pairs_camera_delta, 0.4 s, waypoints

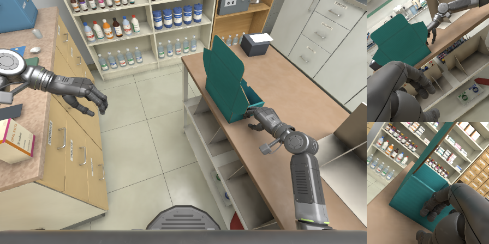R 270 -5 709, -18 11 98, -31 -95 5, 22, tips 15 28 124, 24 66 126, 6 65 125, -10 40 66, -22 39 60. L -279 -35 553, 27 62 73, -95 29 11, 23, tips 15 -28 124, 24 -66 125, 7 -66 125, -10 -40 66, -21 -40 59. Base. Head 0 55. Camera 1454, 0 -57 -82

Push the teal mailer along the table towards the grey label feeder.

R: position x=-15 y=-31 z=+21 rotation rx=-0.1 ry=+0.0 rz=+0.0 grip=+2 thumb thumb_x=+0 thumb_y=-1 thumb_z=+0 index index_x=+0 index_y=+0 index_z=-1 middle middle_x=+0 middle_y=+3 middle_z=+1 ring ring_x=+0 ring_y=+0 ring_z=+1 little little_x=+0 little_y=+0 little_z=+1 | L: position x=+0 y=+0 z=+0 rotation rx=-0.1 ry=+0.0 rz=+0.0 grip=-1 thumb thumb_x=+0 thumb_y=+0 thumb_z=+0 index index_x=+0 index_y=+1 index_z=+0 ring ring_x=+0 ring_y=+0 ring_z=+0 little little_x=+0 little_y=+0 little_z=+0 | base forward=+0 left=+0 turn_left=+0.0
